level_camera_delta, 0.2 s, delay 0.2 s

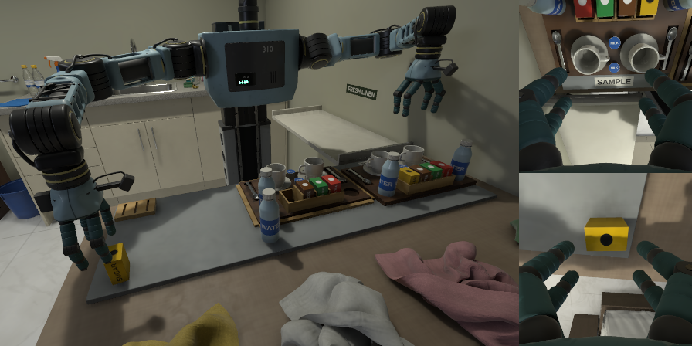R -314 325 371, 0 100 0, 39 0 -92, 63, tips 19 -40 131, 19 40 131, -19 40 131, -19 -40 131. L 448 197 764, 0 100 0, -97 0 -25, 79, tips 19 48 131, 19 -47 132, -19 -48 131, -19 48 131. Base. Camera 420, -2 45 89, 100 4 0

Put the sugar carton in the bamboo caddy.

R500515499500500500501t500500500i500501501m500501501r500500500 L500500500500500500501t500500501i500500500m500500500r500501500
